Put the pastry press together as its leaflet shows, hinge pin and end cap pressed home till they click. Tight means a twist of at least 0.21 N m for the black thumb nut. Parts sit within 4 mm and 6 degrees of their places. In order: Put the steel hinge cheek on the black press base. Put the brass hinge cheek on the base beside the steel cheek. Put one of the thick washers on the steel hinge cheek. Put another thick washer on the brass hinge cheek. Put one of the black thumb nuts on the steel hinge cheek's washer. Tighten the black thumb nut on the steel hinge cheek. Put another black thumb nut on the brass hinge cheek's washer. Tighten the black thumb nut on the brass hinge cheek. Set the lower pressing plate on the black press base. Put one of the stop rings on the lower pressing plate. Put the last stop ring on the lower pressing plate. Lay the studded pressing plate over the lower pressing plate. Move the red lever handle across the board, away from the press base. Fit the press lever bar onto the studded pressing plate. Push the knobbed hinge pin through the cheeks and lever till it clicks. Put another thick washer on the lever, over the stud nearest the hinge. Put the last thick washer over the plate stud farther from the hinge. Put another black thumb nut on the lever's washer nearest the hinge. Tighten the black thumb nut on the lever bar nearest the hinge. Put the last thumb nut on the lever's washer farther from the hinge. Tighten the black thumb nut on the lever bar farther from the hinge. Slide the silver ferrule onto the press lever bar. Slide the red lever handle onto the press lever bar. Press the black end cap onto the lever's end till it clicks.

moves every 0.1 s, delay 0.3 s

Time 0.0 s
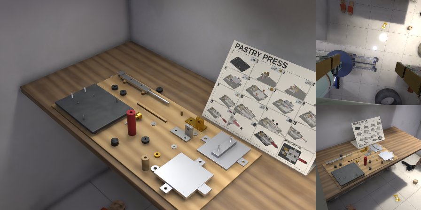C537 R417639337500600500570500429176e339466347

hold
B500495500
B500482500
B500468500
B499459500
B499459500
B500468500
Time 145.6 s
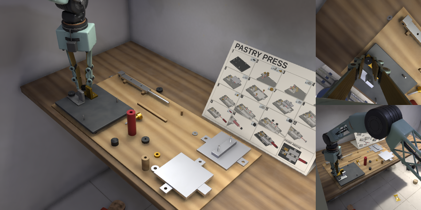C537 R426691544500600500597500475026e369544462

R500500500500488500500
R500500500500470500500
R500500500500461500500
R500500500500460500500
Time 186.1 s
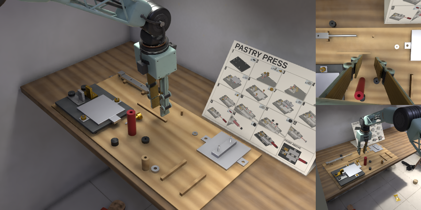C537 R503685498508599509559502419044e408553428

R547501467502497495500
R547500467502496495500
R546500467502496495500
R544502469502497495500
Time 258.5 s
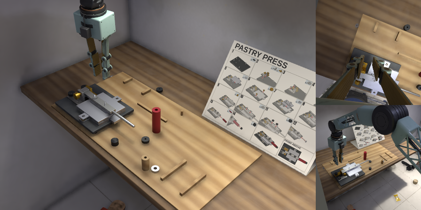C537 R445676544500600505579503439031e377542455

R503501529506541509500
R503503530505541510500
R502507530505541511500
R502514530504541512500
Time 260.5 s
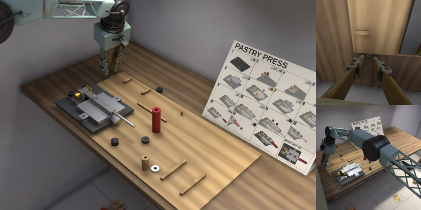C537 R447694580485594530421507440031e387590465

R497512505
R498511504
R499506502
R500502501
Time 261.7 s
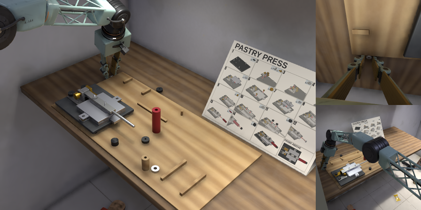C537 R447701582484593533421508440027e387594465

R500500500500500500496
hold
R500500500500500500497
hold
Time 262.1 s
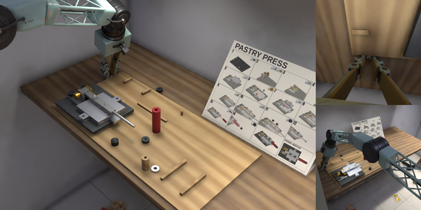C537 R447701582484593533421508440021e387594465

hold
hold
R500500500500500500493
hold
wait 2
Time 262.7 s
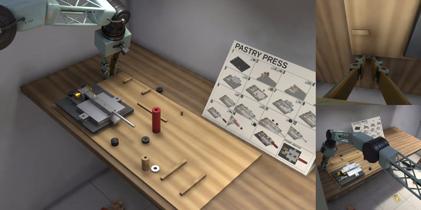C537 R447701582484593533421508440019e387594465

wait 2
R500491498
R500482494501500501500
R501476482502500502500
R502478472503501504500
R503474462505501506500
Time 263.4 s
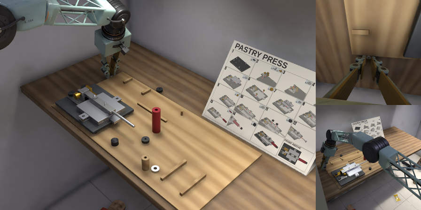C537 R447701582484593533421508440018e387592465

R505470454506500506500
R504471448506500508500
R504478444506500509500
R505486441506500510500
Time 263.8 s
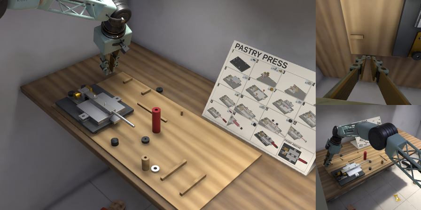C537 R447691573482591538420508441018e390569457

R505493439506499510500
R505498439507499510500
R506501440507499511500
R506500441507499510500
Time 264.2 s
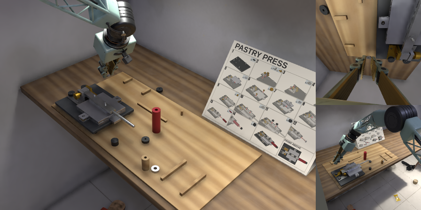C537 R450680547474583550417508444018e396547439

R505500444507499509500
R504500452506499508500
R503501467504499507500
R501501482
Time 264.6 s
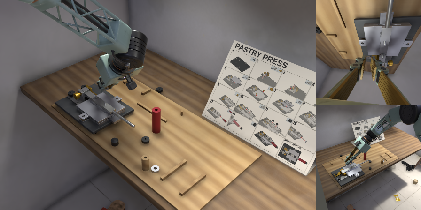C537 R452679521465572560416504446018e406541421

R501501493500498502500
hold
hold
hold
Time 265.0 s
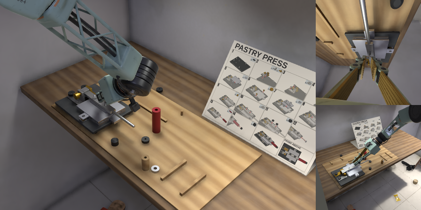C537 R453679505460565565416501447018e413541411

R500501500501500500500
R499503500501500501500
hold
R500502500
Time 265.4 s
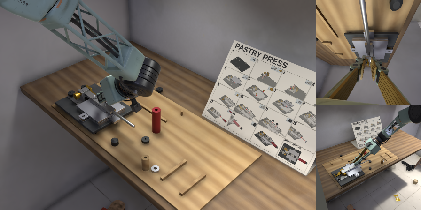C537 R453679505459565564416500445018e413542411

R500502499
R500503500
R500504500
R500505500
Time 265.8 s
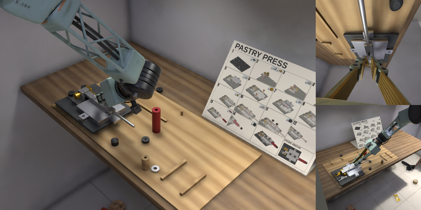C537 R453680505458564564416500445018e414544411

R500505501
R500504500
R500504500
R500503500
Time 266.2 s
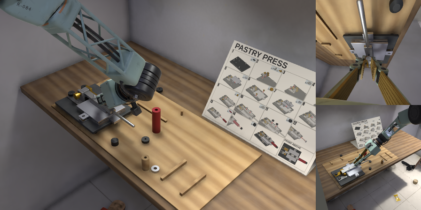C537 R453682505458564564416500445018e415545411

hold
hold
R500501500500500500510
hold
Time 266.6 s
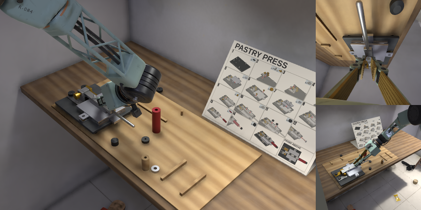C537 R453683505458564564416500445018e415546411

hold
hold
hold
hold
R500488500501499499512
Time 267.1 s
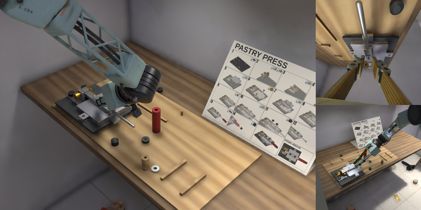C537 R453684505458564564416500445028e415546411

R501478499501498497500
R503480497503492491500
R506490495505485484500
R510498493507477476500
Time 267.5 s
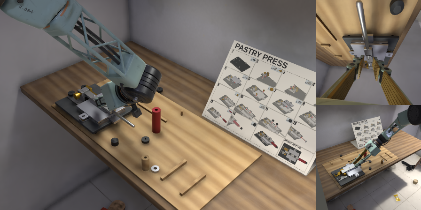C537 R453683505458564564416500445031e415545411

R512498490509471470500
R513500489509468469500
R513501489509466469500
R513500489508464469500
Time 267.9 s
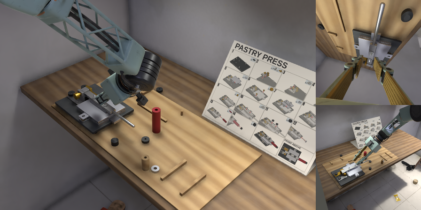C537 R456677503460568561433524430040e412539410

R513500489507464470500
R513500490506463471500
R513500489505462472500
R513500489504461474500
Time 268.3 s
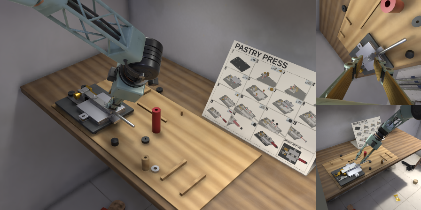C537 R461677498465577553494554416040e411536409

R513500488503460475500
R514501489503459476500
R513500489502459477500
R514501489501458478500
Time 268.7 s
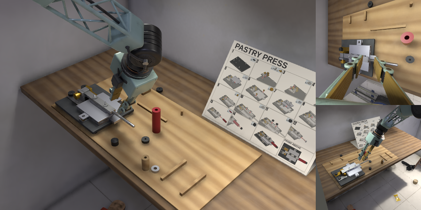C537 R466676494471585544553553434040e408534410

R513501489501457479500
R513501489500457481500
R513500489499456482500
R513500489497455484500
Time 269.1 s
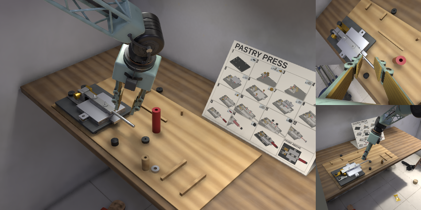C537 R472676489478592533595528485040e407532412

R513501489496455485500
R514503489496455486500
R513507489496455487500
R513515489495455489500
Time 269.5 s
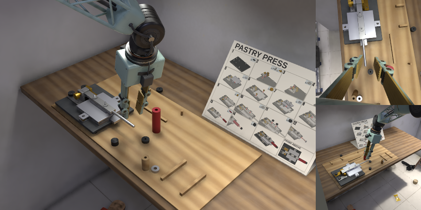C537 R478677484485596522587502550040e405532414

R512523490493457491500
R510528491493464493500
R508528493495472495500
R505522495497484496500
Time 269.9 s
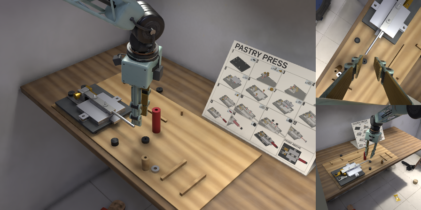C537 R484678479493599510534493594040e405534417

R502514499498494498500
R499505500
R500502500500500499500
hold
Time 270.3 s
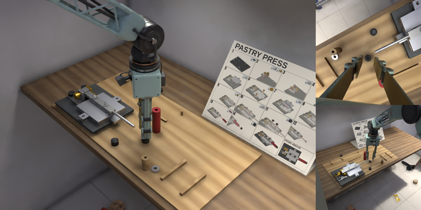C537 R488690476499600501484499599040e407541421

hold
R500503500
R499506500
R500511500
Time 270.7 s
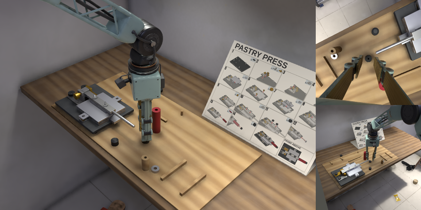C537 R488692475500600500481500598040e407542421

R500514500
R500512500
R500507500
R500502500
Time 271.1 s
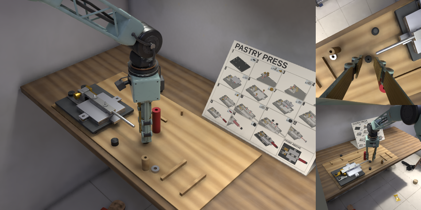C537 R488695475500600500481500598040e407543422

hold
hold
R500500501500500500490
hold
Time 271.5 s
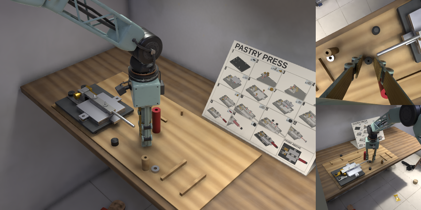C537 R488698475500600500481500598040e408545422

R500500500
hold
R500500500500500500495
hold
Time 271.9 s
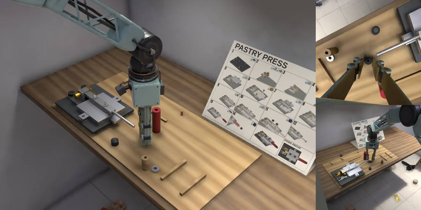C537 R488698476500600500481500598030e408545423

R500500500500500500490
R500500500500500500490
R500500500500500500490
hold
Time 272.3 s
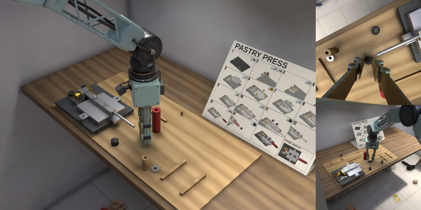C537 R488698475500600500481500598026e408545423

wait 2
R500492500
R500483500
R500477500
R499478501
R494474504500499501500
